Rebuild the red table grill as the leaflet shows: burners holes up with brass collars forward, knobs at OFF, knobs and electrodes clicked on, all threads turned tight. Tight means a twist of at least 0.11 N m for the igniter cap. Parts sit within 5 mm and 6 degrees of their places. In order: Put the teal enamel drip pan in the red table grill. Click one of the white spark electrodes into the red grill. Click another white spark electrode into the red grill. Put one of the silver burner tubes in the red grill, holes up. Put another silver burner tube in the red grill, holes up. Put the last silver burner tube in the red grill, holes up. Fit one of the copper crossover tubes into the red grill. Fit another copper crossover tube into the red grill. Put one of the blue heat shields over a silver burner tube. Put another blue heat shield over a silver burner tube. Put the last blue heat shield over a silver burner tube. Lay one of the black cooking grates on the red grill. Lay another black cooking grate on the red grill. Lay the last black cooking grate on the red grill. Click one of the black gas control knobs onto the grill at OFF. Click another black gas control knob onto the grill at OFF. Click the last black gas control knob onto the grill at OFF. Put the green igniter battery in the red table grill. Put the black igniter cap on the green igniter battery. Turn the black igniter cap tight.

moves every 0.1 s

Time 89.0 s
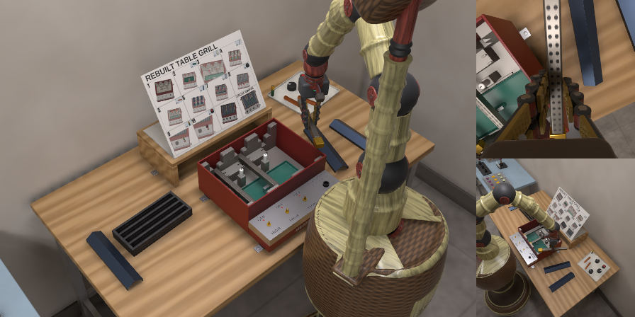C545 R557828625502600500596498527019e575678559

R456497467499470501500
R463502468499475501500
R471507473500480501500
R483510482500487501500
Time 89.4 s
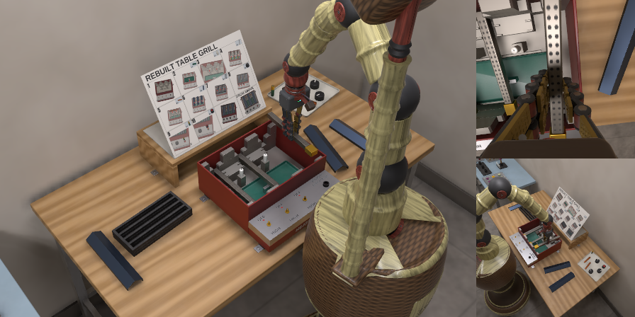C545 R542829612502600500580498561019e569677553

R493510492499492501500
R499506498
R500501499500499500500
R500498499
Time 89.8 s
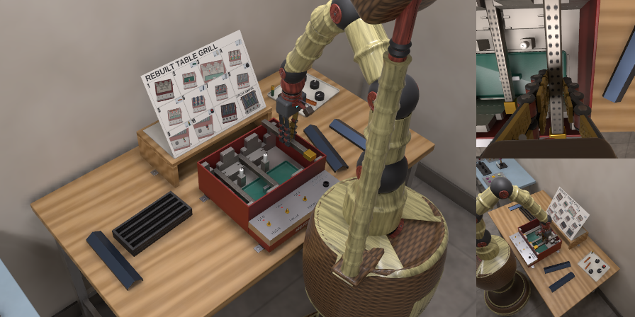C545 R540833610501600500575500566019e567679554

hold
hold
hold
R500498500
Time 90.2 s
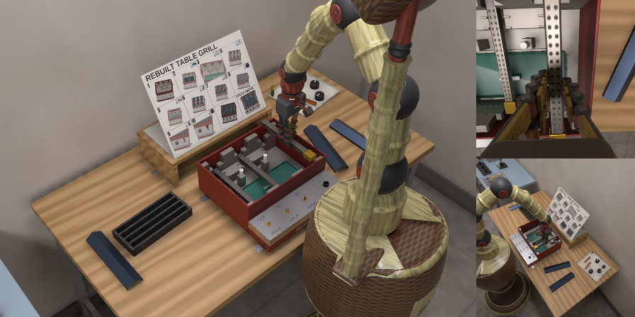C545 R540832610501600500575499566019e567678554

R500499501
hold
hold
hold
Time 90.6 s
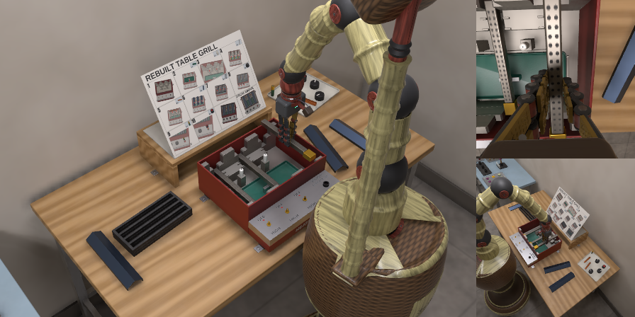C545 R540833610501600500575499566019e567679555

hold
R500503498
R500511498
R500523499
R500531500
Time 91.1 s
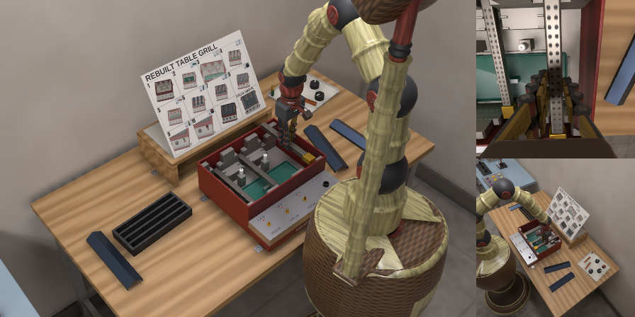C545 R540838610501600500575499566019e565682558

R501536499
R501533499
R501527498
R502521499
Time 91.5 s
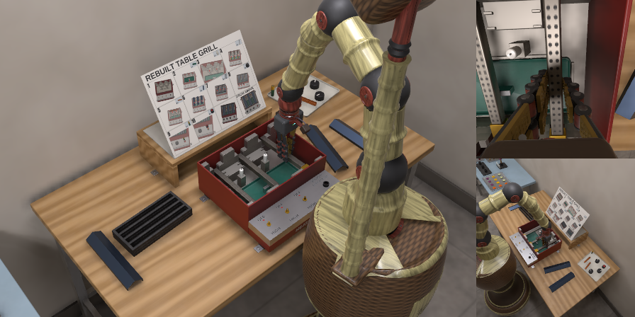C545 R539852610502600499575499566020e561690566

R502515500
R502508500
hold
hold
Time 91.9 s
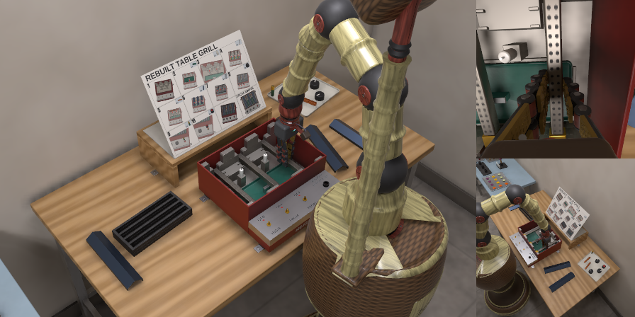C545 R539857610500600501575500566019e560693569

hold
R501498500500500500500
hold
hold
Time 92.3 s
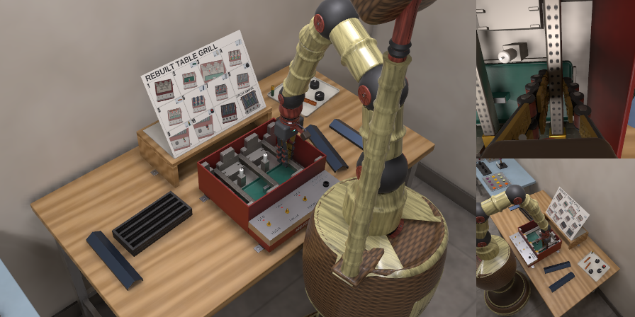C545 R539857610500600501575500566019e560693569

R501498500
R501498499500500500500
hold
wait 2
R501498499500500500510
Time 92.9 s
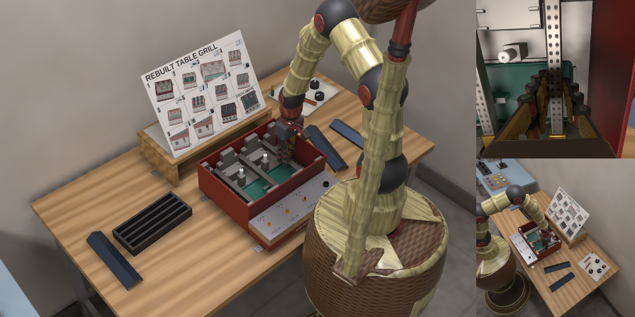C545 R539857610499600501575500566019e560693569

hold
hold
hold
hold
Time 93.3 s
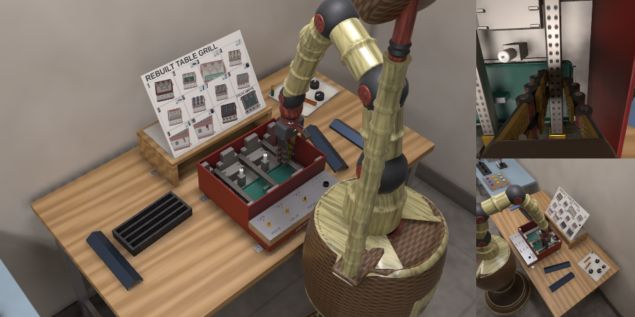C545 R540857610499600501575500566025e560693569

hold
hold
hold
R500497499
R501490500500500499500
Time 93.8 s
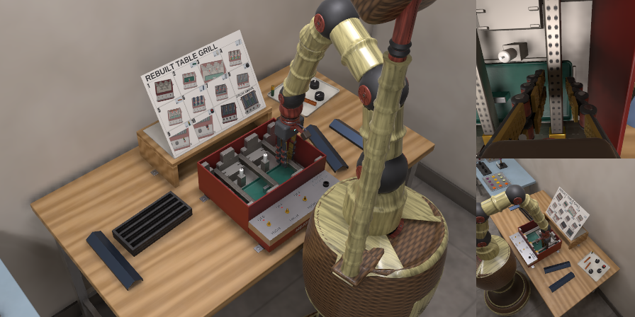C545 R540857610500600500575500566029e560693568

R502480500499499498500
R502464503499499499497
R501452509500499500500
R500448524500498500500
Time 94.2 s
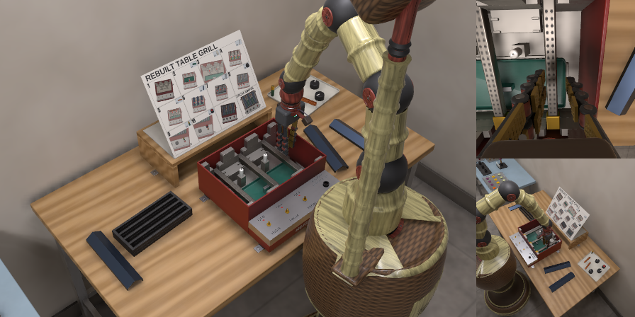C545 R540841613501600500574499567029e564685562

R500455537499497500500
R499468551499497500500
R498480559500497500500
R499490562500496500500
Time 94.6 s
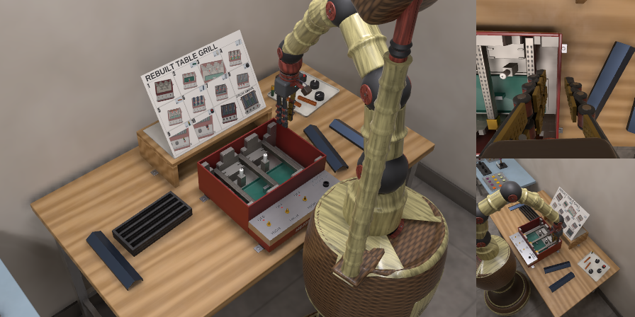C545 R539829635500600499571500571026e566684566

R500496562501496500500
R504502561501496500500
R508506560501496500500
R514510559501496500500
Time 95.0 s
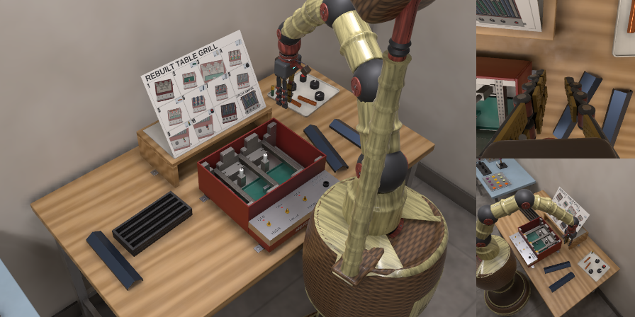C545 R541831661501600498566501575026e566694582

R518513557502496500500
R523515554502496500500
R527517552502496500500
R530519550501496500500
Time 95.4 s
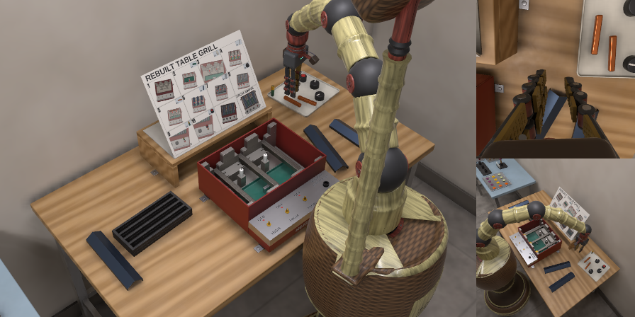C545 R550838685501600498562501579026e569710597

R532522548501497500500
R532524546502497500500
R530525542502497500500
R524524535502498500500
